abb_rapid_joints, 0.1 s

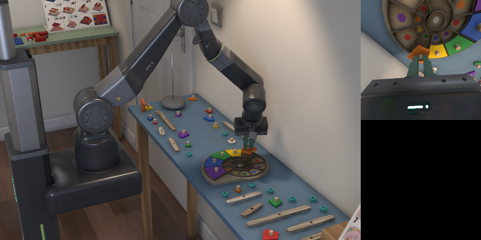R joints 7 53 81 29 45 -97, 594 -50 61, 13 33 -93, -93 37 0, 11. Torso joints 481. Base. Camera -278 -1510 981, 35 83 -44, 92 -39 -2
MoveAbsJ [7.5,53.0,80.9,29.3,44.7,-96.7], vmax, fine, tool0;
g_MoveTo 10.7;
Set_torso [481.1];
Set_base [0.0,0.0,0.0];

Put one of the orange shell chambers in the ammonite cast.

MoveAbsJ [7.5,53.3,80.9,29.4,44.5,-96.8], vmax, fine, tool0;
g_MoveTo 0.0;
Set_base [-0.1,0.0,0.0];
